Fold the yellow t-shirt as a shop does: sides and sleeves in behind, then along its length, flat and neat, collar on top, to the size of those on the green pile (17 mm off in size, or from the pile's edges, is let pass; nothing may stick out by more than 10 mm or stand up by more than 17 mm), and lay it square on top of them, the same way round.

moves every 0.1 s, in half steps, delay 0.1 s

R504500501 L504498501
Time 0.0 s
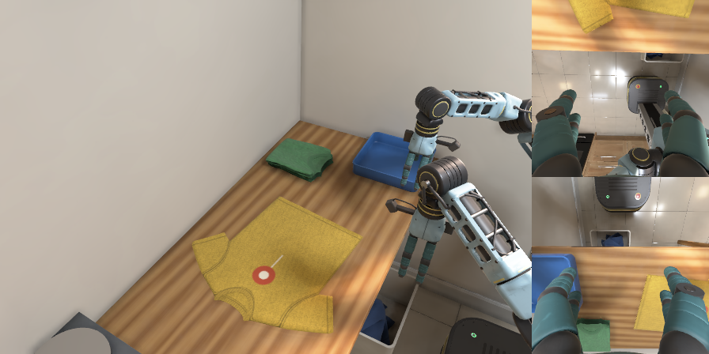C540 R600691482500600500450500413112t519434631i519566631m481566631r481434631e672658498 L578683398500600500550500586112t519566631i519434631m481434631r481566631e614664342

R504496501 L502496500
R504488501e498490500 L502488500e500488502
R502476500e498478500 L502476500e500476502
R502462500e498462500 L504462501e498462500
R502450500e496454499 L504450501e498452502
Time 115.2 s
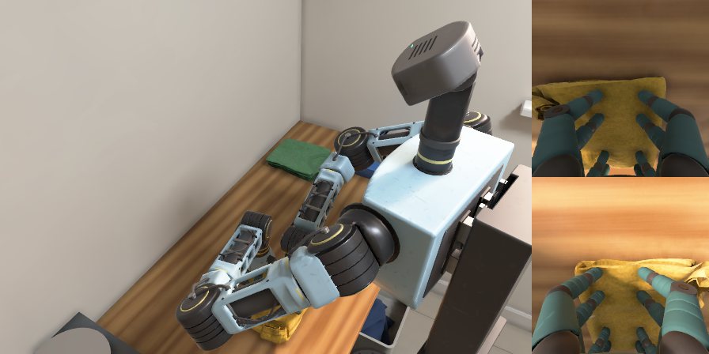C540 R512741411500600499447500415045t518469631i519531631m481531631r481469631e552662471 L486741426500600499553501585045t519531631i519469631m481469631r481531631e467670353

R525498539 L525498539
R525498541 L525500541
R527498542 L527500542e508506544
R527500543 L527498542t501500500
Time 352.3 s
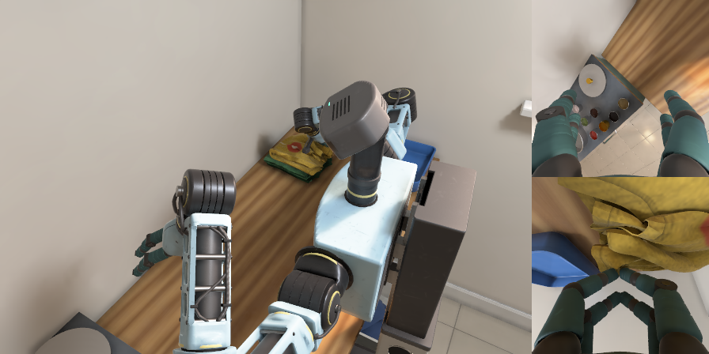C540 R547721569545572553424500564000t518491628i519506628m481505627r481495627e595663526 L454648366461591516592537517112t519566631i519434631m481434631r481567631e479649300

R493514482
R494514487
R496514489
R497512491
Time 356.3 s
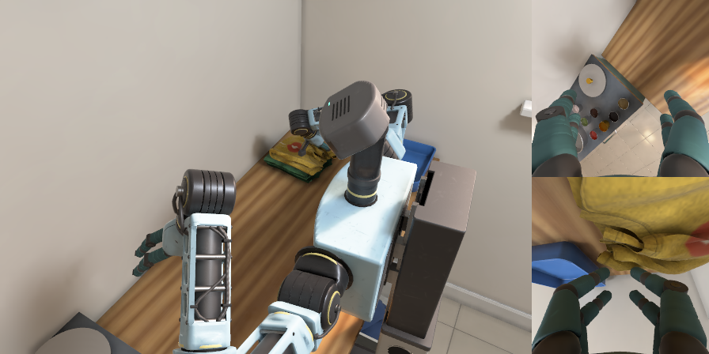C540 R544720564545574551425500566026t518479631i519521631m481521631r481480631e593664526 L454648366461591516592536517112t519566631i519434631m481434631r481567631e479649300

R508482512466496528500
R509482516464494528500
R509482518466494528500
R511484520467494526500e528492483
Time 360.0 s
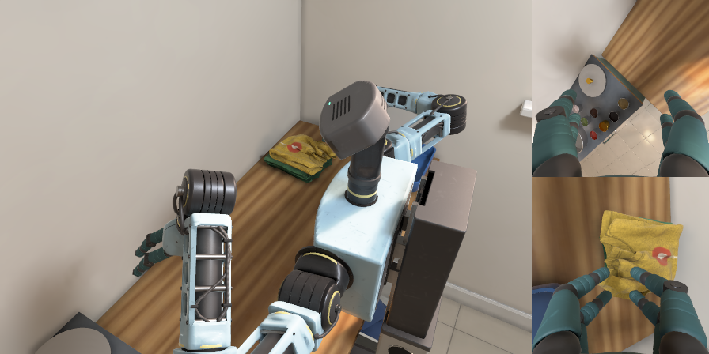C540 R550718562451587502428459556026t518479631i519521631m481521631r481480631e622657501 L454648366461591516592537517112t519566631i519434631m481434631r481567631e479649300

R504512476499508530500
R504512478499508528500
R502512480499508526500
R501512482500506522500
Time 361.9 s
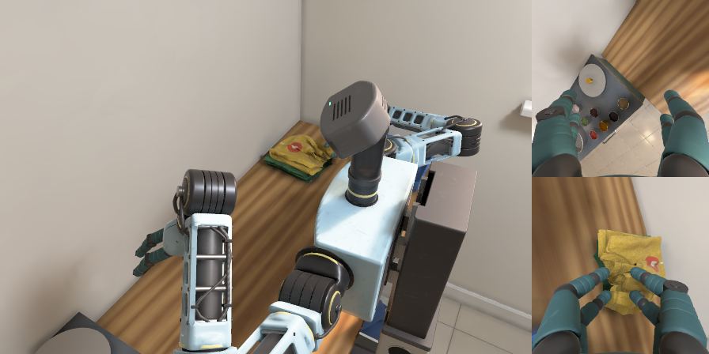C540 R550722555426567506450439562026t518479631i519521631m481521631r481480631e629667488 L454648366461591516592537517112t519566631i519434631m481434631r481567631e479649300

R492504499506502503500
R490506498508502503500
R488506498509504504500
R486508499511504506500
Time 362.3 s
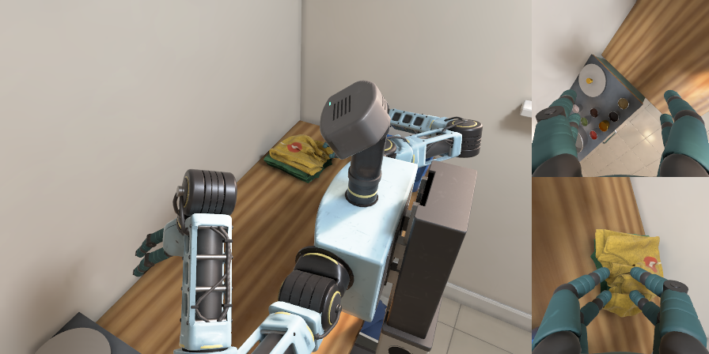C540 R549723555425566510452436560026t518479631i519521631m481521631r481480631e630668488 L454648366461591516592537517112t519566631i519434631m481434631r481567631e479649300

R486506501511504506500
R484508501511504506500
R483508503509504506500
R483508503509504506500
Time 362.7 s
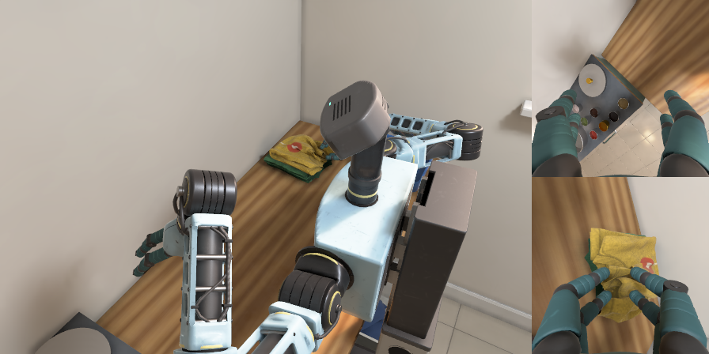C540 R546724556424563516455431557026t518479631i519521631m481521631r481480631e630670487 L454648366461591516592537517112t519566631i519434631m481434631r481567631e479649300

R483508505507504505500
R483508505507504505500
R482506507505502505500
R482504507
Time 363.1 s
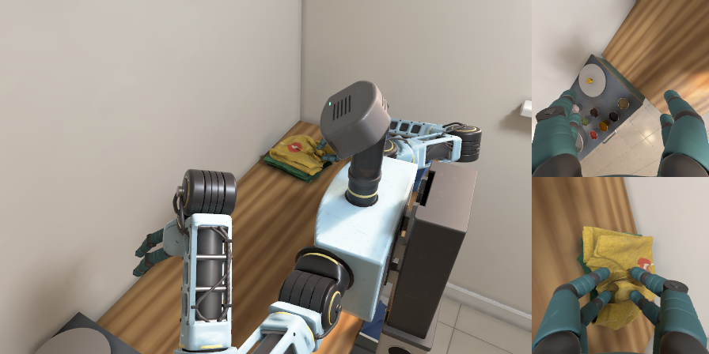C540 R543726557422559520459427555026t518479631i519521631m481521631r481480631e630672487 L454648366461591516592537517112t519566631i519434631m481434631r481567631e479649300

R482502509
R482502507502500500500
R484500507
R484500507
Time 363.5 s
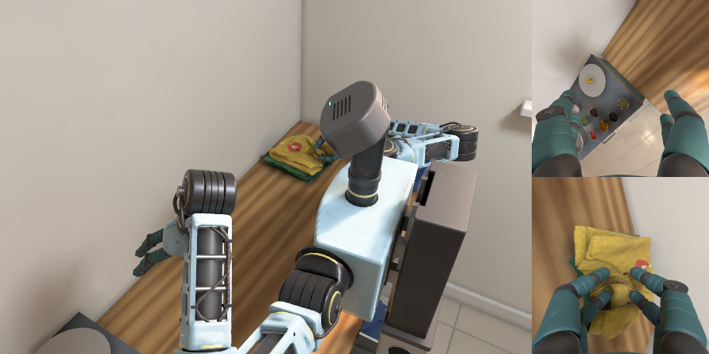C540 R540726558421558521460426554026t518479631i519521631m481521631r481480631e629673489 L454648366461591516592537517112t519566631i519434631m481434631r481567631e479649300

R486498508
R487498506
R491496504
R491496503
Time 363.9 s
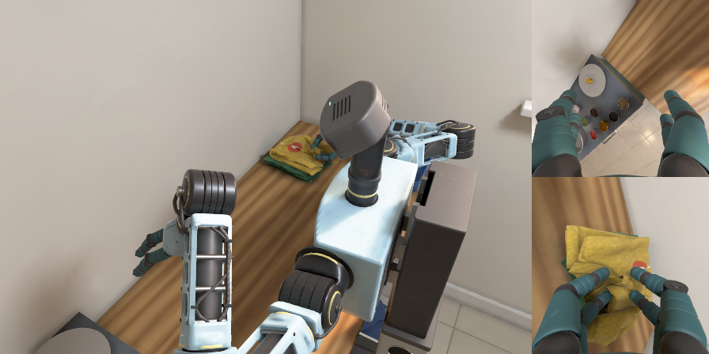C540 R538726560421558521460426554026t518479631i519521631m481521631r481480631e628673492 L454648366461591516592537517112t519566631i519434631m481434631r481567631e479649300

hold
R498498502
hold
hold
hold
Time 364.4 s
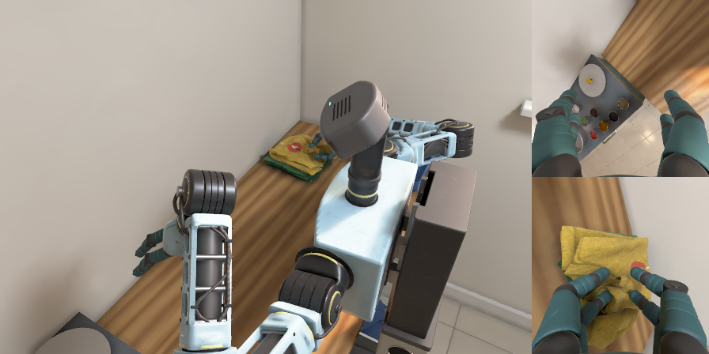C540 R537726560421558521460426554026t518479631i519521631m481521631r481480631e627672493 L454648366461591516592537517112t519566631i519434631m481434631r481567631e479649300

R498500500498500498500
R498500500495498495500t500501500
R498502500493498493500t500507498i500490497m500490497r500510497
R498502498494496491500t500504500i500495500m500495500r500504500
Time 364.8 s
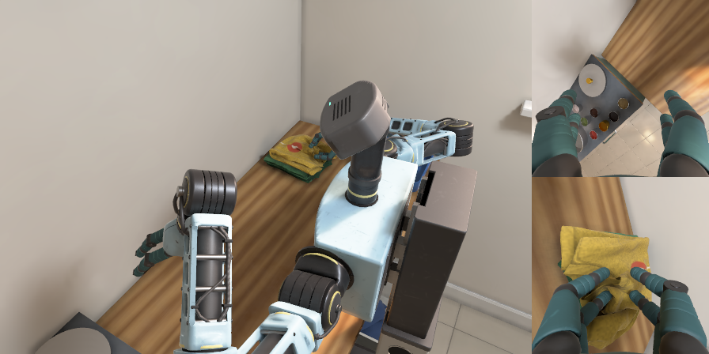C540 R537726560422560520458428555025t518479631i519521631m481520631r481480631e627672493 L454648366461591516591537517112t519566631i519434631m481434631r481567631e479649300

R499504496496496491500t500501500i500497500m500497500r500503500
R501504496496496491500t500508497i500487495m500487495r500513495
R501504496496496491500t500503501i500498501m500498501r500502501
R500504498496496491500t500505498i500492497m500492497r500508497
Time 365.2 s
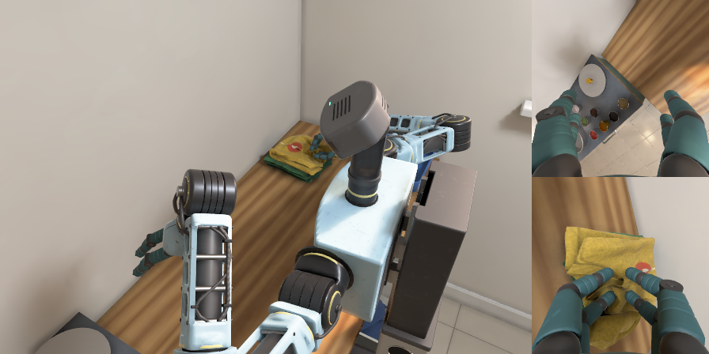C540 R536727560425564516453432556009t518486629i519511629m481511629r481489629e626669496 L454648366461591516592537517112t519566631i519434631m481434631r481567631e479649300

R501504496t500512495i500481491m500481491r500519491
R503504496497498495500t500502501i500499502m500499502r500501502
R503502494i500503504m500505503r500495503
R503504496t500499503i500503504m500505502r500495502
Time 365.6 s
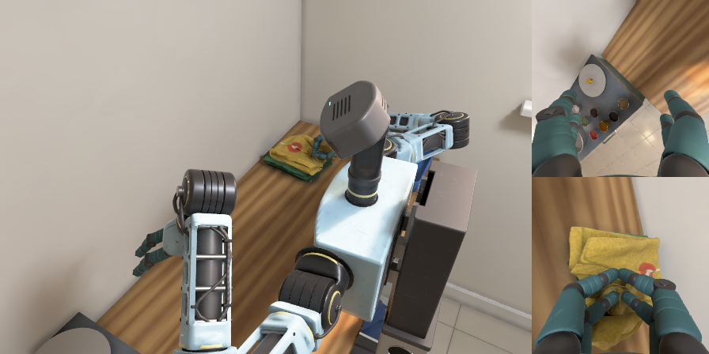C540 R537728559427567513450435557000t518491629i519505628m481509630r481490630e625668497 L454648366461591516592537517112t519566631i519434631m481434631r481567631e479649300

Rt500502501i500499502
Rt500504500i500496500
R500500498t500505500i500495500
Rt500505500i500495500
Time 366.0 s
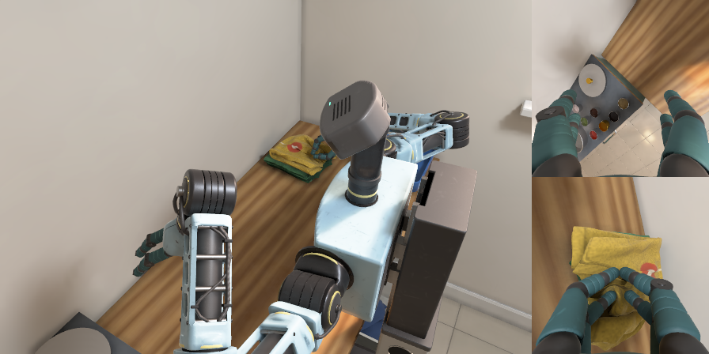C540 R537728559428568513450435557000t518492631i519506631m481513631r481486631e625667497 L454648366461591516592537517112t519566631i519434631m481434631r481567631e479649300

Rt500505500i500494500
Rt500506499
Rt500505498i500492497m500495499r500505499
Rt500515492i500477486m500480491r500520491
Rt500526483i500462471m500465478r500535478
Rt500532476i500455457m500460467r500540467
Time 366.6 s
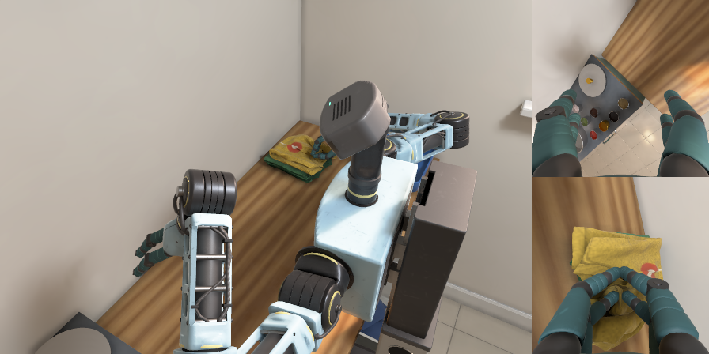C540 R537728559428568513450435557000t518495632i519505633m481508630r481491630e625667497 L454648366461591516592537517112t519566631i519434631m481434631r481567631e479649300

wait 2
R500494498
R500488498502500500500
R502484498
R502480500
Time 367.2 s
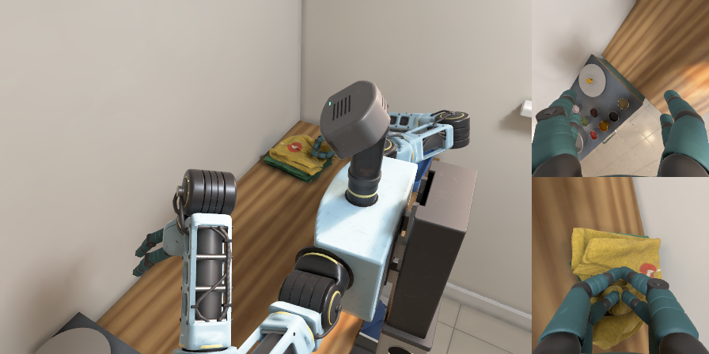C540 R537727559428568513450435557000t518496631i519505633m481508630r481492630e625667497 L454648366461591516592537517112t519566631i519434631m481434631r481567631e479649300

R502480500
R502478500
R504478503
R506478503
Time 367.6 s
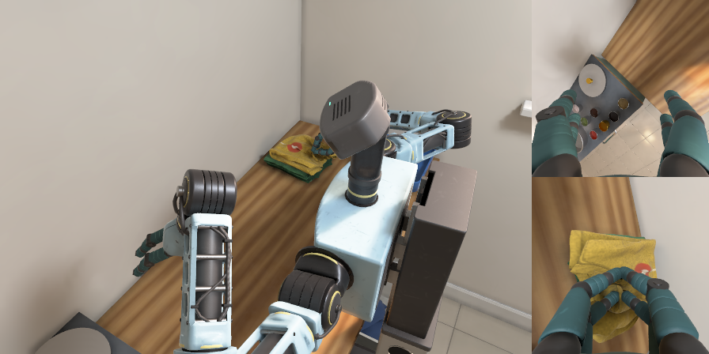C540 R537724559428568514450435556000t518496631i519505633m481508630r481492630e626666496 L454648366461591516592537517112t519566631i519434631m481434631r481567631e479649300

R507478505500500502500
R510478510498500502500
R514480515
R517482519498500502500
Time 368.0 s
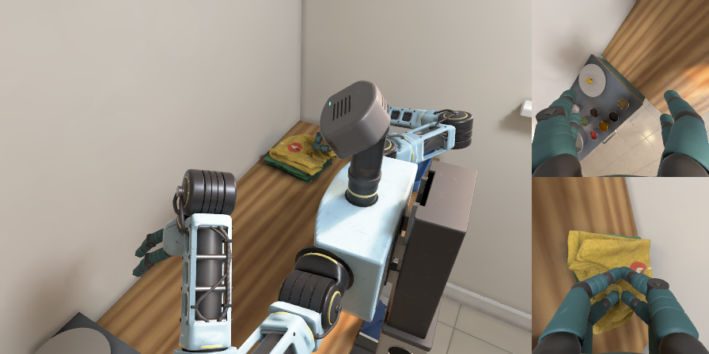C540 R539720560427567513450435557000t518496631i519505633m481508630r481492630e626666496 L454648366461591516592537517112t519566631i519434631m481434631r481567631e479649300

R518486522497500504500
R518490524495500503500
R516494523495500505500
R516498521493500507500
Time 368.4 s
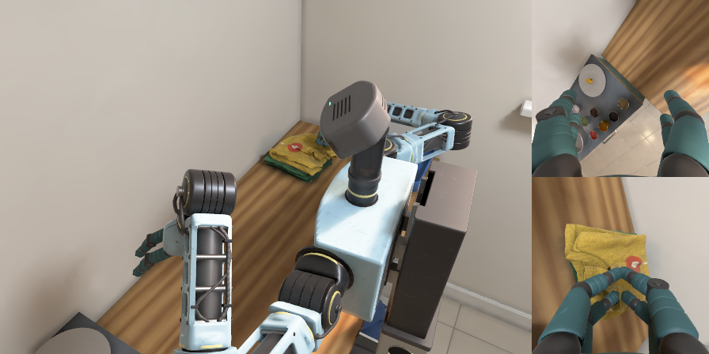C540 R541718564426566512451435558000t518496630i519505633m481508630r481492630e626667496 L454648366461591516592537517112t519566631i519434631m481434631r481567631e479649300

R516500521493502507500
R516500521493502507500
R514500521493502507500
R515500519493502507500
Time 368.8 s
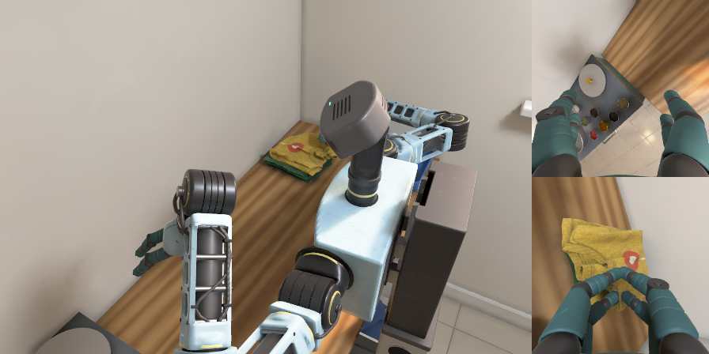C540 R544718568423564509454436562000t518496630i519505633m481508630r481492630e625669498 L454648366461591516592537517112t519566631i519434631m481434631r481567631e479649300

R513502517493502507500
R513502517495502505500
R510502514495500505500
R508502512
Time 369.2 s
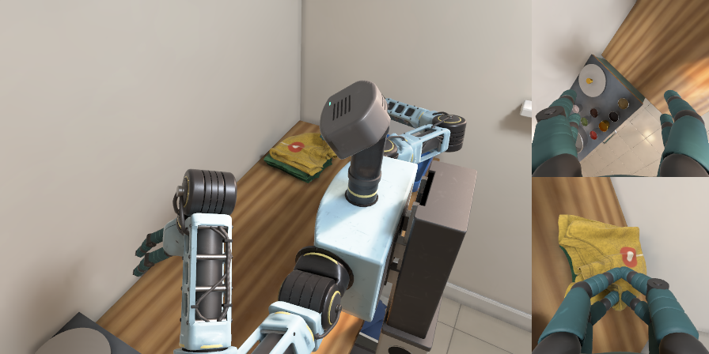C540 R546718571421561507457437565000t518496630i519505633m481508630r481492630e624671500 L454648366461591516592537517112t519566631i519434631m481434631r481567631e479649300

R505502507497500504500
hold
R502498500
hold
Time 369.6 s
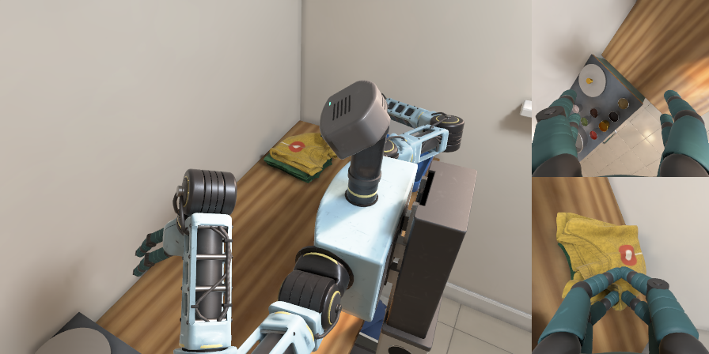C540 R547719572420560506458437565000t518496630i519505633m481508630r481492630e623672501 L454648366461591516592537517112t519566631i519434631m481434631r481567631e479649300

hold
R502498500498500500500
R505500505496500501500
R507500507495502503500
R508502510493502505500
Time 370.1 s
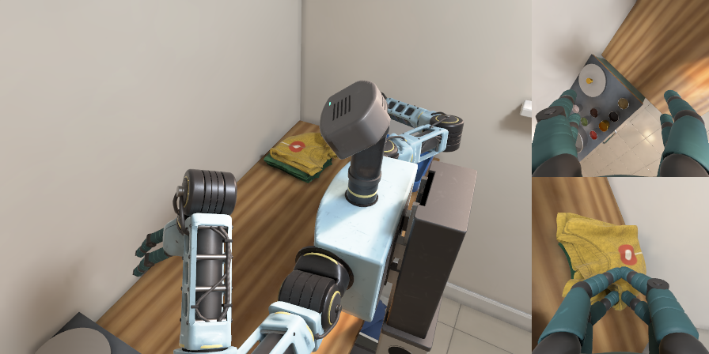C540 R547719573420559505458438566000t518496630i519505633m481508630r481492630e622672501 L454648366461591516592537517112t519566631i519434631m481434631r481567631e479649300

R509502508493502507500
R507502507491500506500
R505504505491502506500
R506508503490502508500
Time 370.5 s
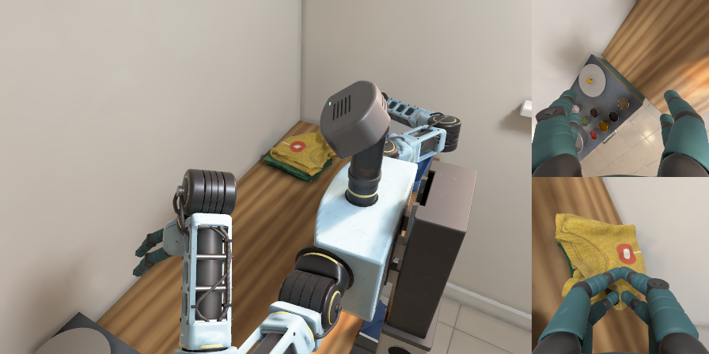C540 R549719574418557503461440570000t518496630i519505633m481508630r481492630e621673502 L454648366461591516592537517112t519566631i519434631m481434631r481567631e479649300

R504512501488502508500
R504514501488502508500
R502516500491502506500e493518505
R500516498493500505500e493522503
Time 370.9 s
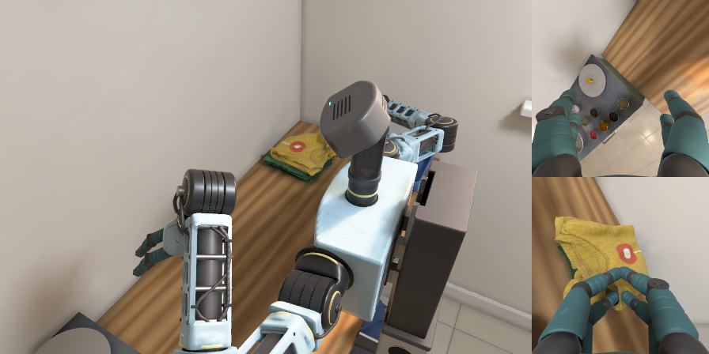C540 R549721575415553501465443574000t518496630i519505633m481508630r481492630e620675504 L454648366461591516592537517112t519566631i519434631m481434631r481567631e479649300

R501514496495500503500e496524499
R499514496495500503500e496520499
R499512496
R497510495498500502500
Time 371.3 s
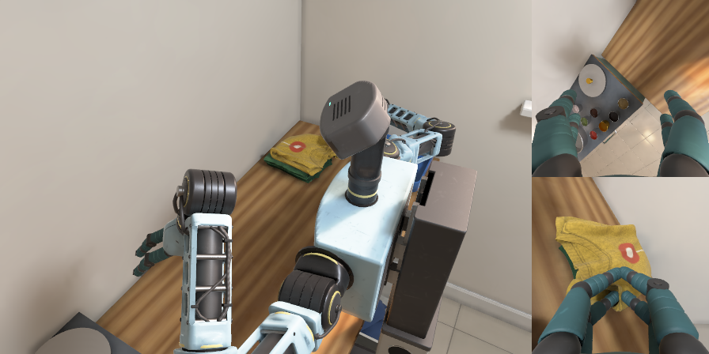C540 R549724575414551499466444576000t518496630i519505633m481508630r481492630e619679504 L454648366461591516592537517112t519566631i519434631m481434631r481567631e479649300

R499508496
R499506496498500502500
hold
hold
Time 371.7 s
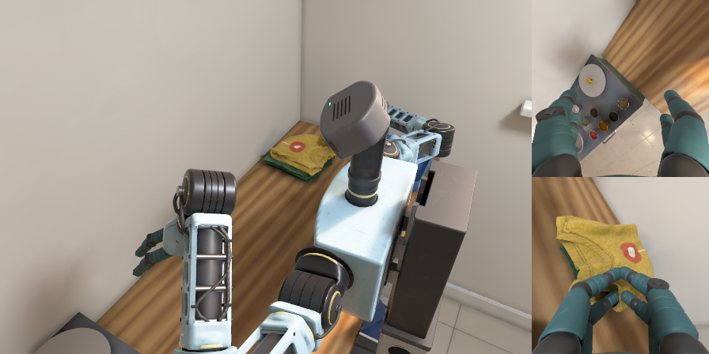C540 R549726574413550498467445576000t518496630i519505633m481508630r481492630e619680504 L454648366461591516592537517112t519566631i519434631m481434631r481567631e479649300

hold
R498502498
R497506495
R497508495
R498508498502502500500t501530478i500456458m500462468r500539468
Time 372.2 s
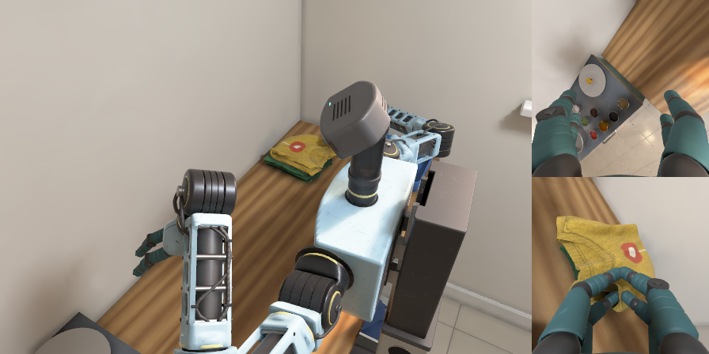C540 R549726574413550498467445577000t518496630i519505633m481508630r481492630e619680504 L454648366461591516592537517112t519566631i519434631m481434631r481567631e479649300

R500502500t500522485i500464471m500469478r500531478
R499496504t500505496i500487490m500487494r500513494
R497494506500500500500t500491500i500507498m500504501r500496501
R497492506t500492501i500508499m500505502r500495502
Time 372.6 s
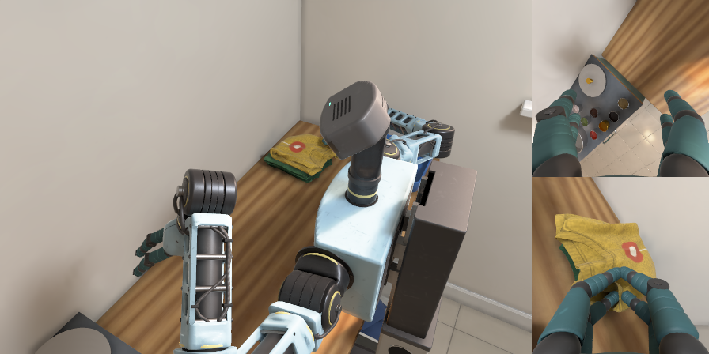C540 R548727574413550499467445577000t518495630i519505632m481508630r481492630e619680504 L454648366461591516592537517112t519566631i519434631m481434631r481567631e479649300

R499494504t500489501i500511500m500510501r500490501
R504492501t500493501r500492501
R509492497t500495500i500507500
R511490494m500502500
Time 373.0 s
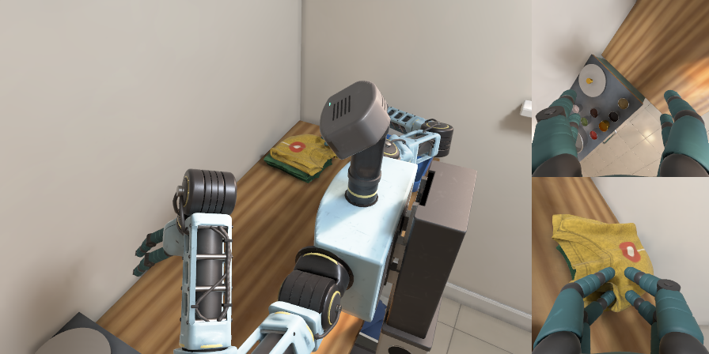C540 R548726575413550499467445577014t518484631i519514631m481516631r481484631e618680505 L454648366461591516592537517112t519566631i519434631m481434631r481567631e479649300

R516490491i500502500
R521490487
R523490486
R523490486
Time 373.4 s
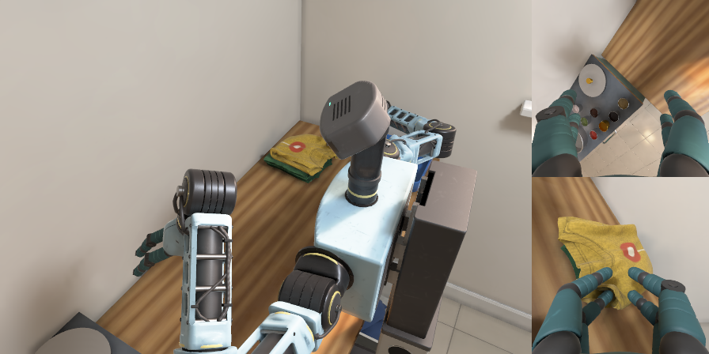C540 R550725574413550499467445577019t518482631i519518631m481518631r481482631e620680503 L454648366461591516592537517112t519566631i519434631m481434631r481567631e479649300

R516492489
hold
hold
hold
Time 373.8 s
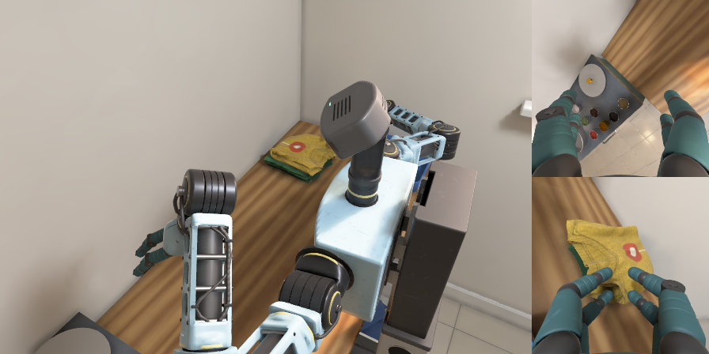C540 R554723572413550499467445577019t518482631i519518631m481518631r481482631e621679501 L454648366461591516591537517112t519566631i519434631m481434631r481567631e479649300

R503494496503496496500t500497500i500503500m500503500r500497500
R505486495503492492500t500494500i500506500m500506500r500495500
R507482493504488489500m500505500
R507478493506486487500t500495500i500505500m500505500r500495500
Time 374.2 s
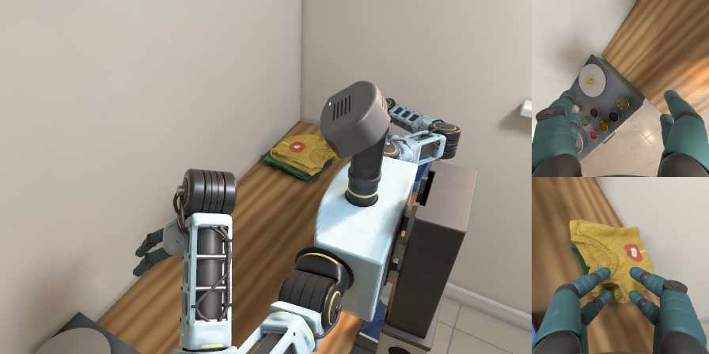C540 R554722572415552497464445575026t518479631i519521631m481521631r481479631e622679501 L454648366461591516591537517112t519566631i519434631m481434631r481567631e479649300

R505478493506486487500t500496500i500504500m500504500r500496500
R505476493507486485500t500495500i500506500m500506500r500494500
R503474494507484485500t500496500
R503474492507484485500t500495500i500505500m500505500r500495500
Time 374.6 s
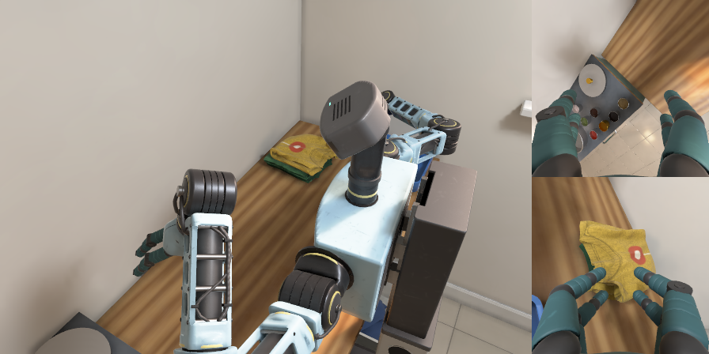C540 R555719571420559493453445570037t518473631i519527631m481527631r481473631e621675502 L454648366461591516591537517112t519566631i519434631m481434631r481567631e479649300

R501474494507482483500t500496500i500504500m500504500r500496500
R497476493509478483500t500495500i500505500m500505500r500494500
R495476493511474482500t500496500i500505500m500505500
R493474493513468482500t500495500i500506500m500506500r500494500
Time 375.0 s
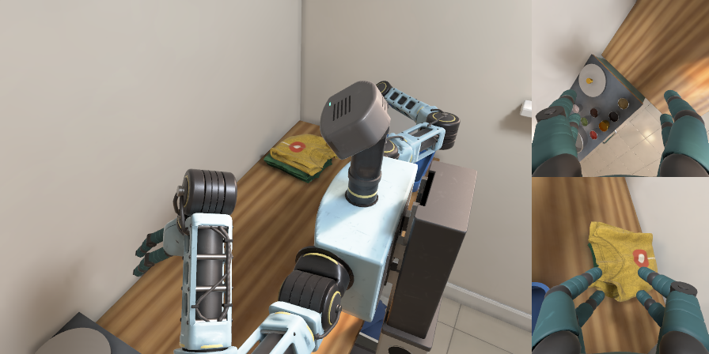C540 R556715570427567487441447561048t518468631i519532631m481532631r481468631e620672504 L454648366461591516591537517112t519566631i519434631m481434631r481567631e479649300

R489472492516464481500t500496500i500505500m500505500
R487472492518462481500t500495500i500505500m500506500r500495500
R483472491518462481500t500495500i500505500r500495500
R481472491518462481500t500495500i500505500m500505500r500494500
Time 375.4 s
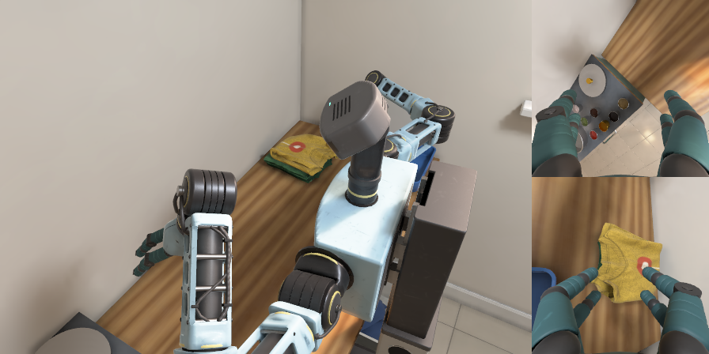C540 R554710568439576480424450542058t518462631i519537631m481537631r481463631e617669508 L454648366461591516591537517112t519566631i519434631m481434631r481567631e479649300

R479474490518460479500t500496500i500505500m500505500
R479474490518460479500t500495500i500506500m500506500r500494500
R477476490518460479500t500496500i500505500m500505500
R477478490518460479500t500495500i500506500m500506500r500494500
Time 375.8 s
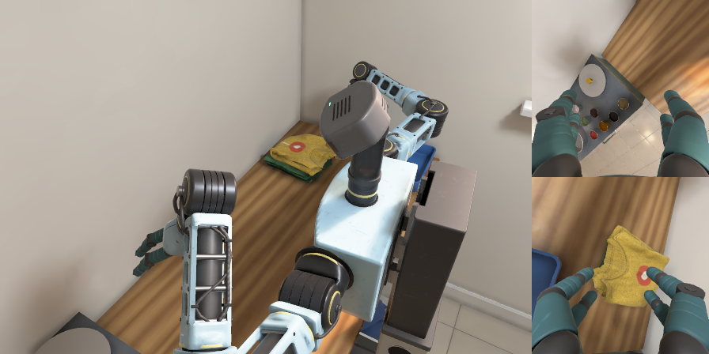C540 R551706567454585475411457518070t518457631i519543631m481543631r481457631e613666513 L454648366461591516591537517112t519566631i519434631m481434631r481567631e479649300

R475480489518458479500t500496500
R475480489518458479500t500494500i500506500m500506500r500494500
R477484490518460481500
R479486492517460483500t500494500i500506500m500506500r500494500
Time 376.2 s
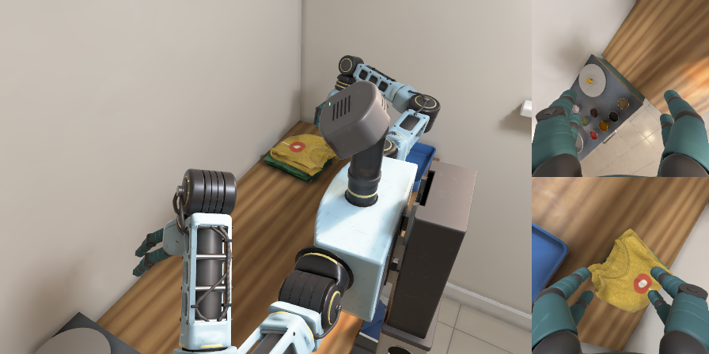C540 R547703565471593476406468491081t518451631i519549631m481549631r481451632e608665517 L454648366461591516591537517112t519566631i519434631m481434631r481567631e479649300

R481490492516460489500
R483490493516462493500
R489494494511474496500
hold
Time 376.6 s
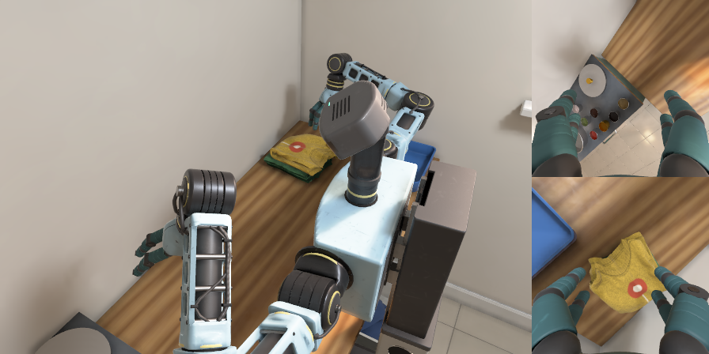C540 R544702564483596480409477467090t518446631i519553631m481553631r481447632e604664520 L454648366461591516592537517112t519566631i519434631m481434631r481567631e479649300

hold
hold
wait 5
R495496495504488499500t500497500i500503500m500503500r500497500
R489494494509474497500t500494500i500506500m500506500r500494500
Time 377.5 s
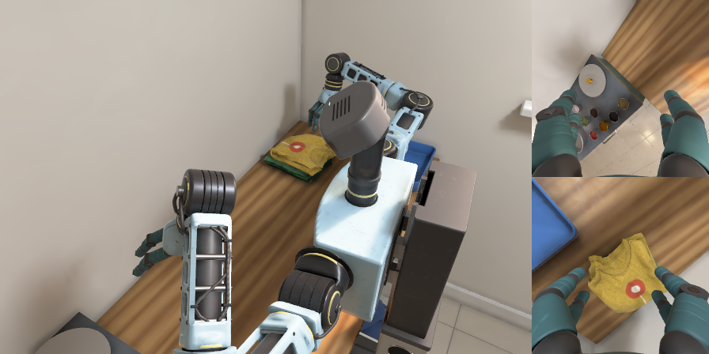C540 R544702564484597480410478463091t518446631i519553631m481553631r481447632e604664520 L454648366461591516592537517112t519566631i519434631m481434631r481567631e479649300

R483492495513466496500
R480494496515464495500t500495500i500506500m500506500r500494500
R480494496515464495500t500497500i500504500m500504500
R482494497513464494500t500495500i500506500m500505500r500494500
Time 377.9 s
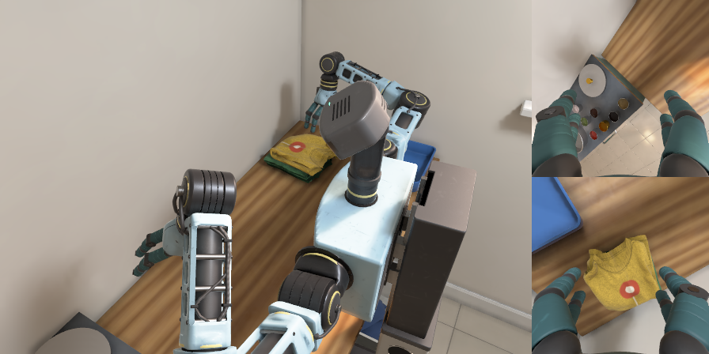C540 R541701564490598485418483446104t518439631i519560631m481560631r481440632e602664522 L454648366461591516592537517112t519566631i519434631m481434631r481567631e479649300

R484494497513466496500i500504500m500504500
R484496497513468496500t500496500i500504500m500504500r500496500
R484496497513470496500
R484496497511470496500
